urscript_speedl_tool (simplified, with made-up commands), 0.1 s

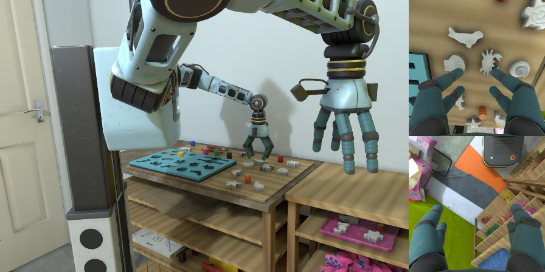R 237 165 535, 0 100 0, -4 0 100, 112, tips 19 -66 131, 19 66 131, -19 66 131, -19 -66 131. L 209 376 1255, -1 100 0, 84 1 -54, 46, tips 19 31 131, 19 -31 131, -19 -31 131, -19 31 131. Base. Camera 452, -1 22 98, 100 4 0

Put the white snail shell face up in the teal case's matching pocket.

right: speedl(in_tool([-0.003, -0.001, 0.001, 0.00, 0.00, 0.00]), a=5)
right: rq_move(0)
right: set_thumb([0.000, 0.000, 0.000])
right: set_index([0.000, 0.000, 0.000])
right: set_middle([0.000, 0.000, 0.000])
right: set_ring([0.000, 0.000, 0.000])
left: speedl(in_tool([0.004, 0.230, 0.027, 0.03, 0.00, -0.06]), a=5)
left: rq_move(150)
left: set_thumb([0.000, 0.000, 0.000])
left: set_index([0.000, 0.000, 0.000])
left: set_middle([0.000, 0.000, 0.000])
left: set_ring([0.000, 0.000, 0.000])
set_base([0.000, 0.000, 0.00])
